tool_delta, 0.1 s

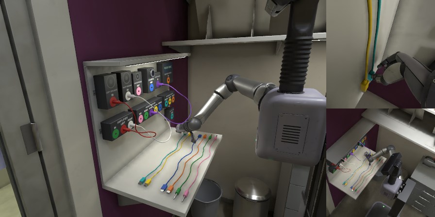R 106 513 1132, 26 61 75, -94 0 33, 11, tips 13 23 104, 13 56 105, 6 37 62, -8 34 55. Base. Camera 534, -1 30 96, 100 4 0

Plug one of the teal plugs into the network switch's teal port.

R507493505500500500507t500496500i500505500r500500500 B500500500
